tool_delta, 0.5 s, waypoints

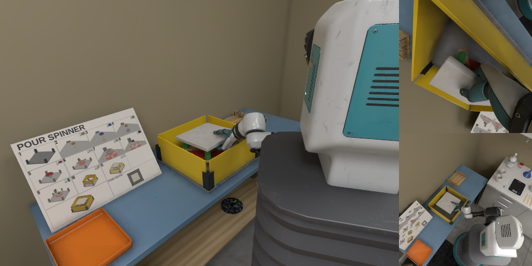R 48 442 886, -70 1 72, 0 100 -2, 0, tips 15 39 124, 22 53 126, 4 54 125, -12 54 122, -28 65 109. Base. Camera 573, -2 44 90, 100 5 0

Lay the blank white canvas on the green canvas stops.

R500510500500500500500t502513495i499492497m500498499r500498500l500500500 B501500500
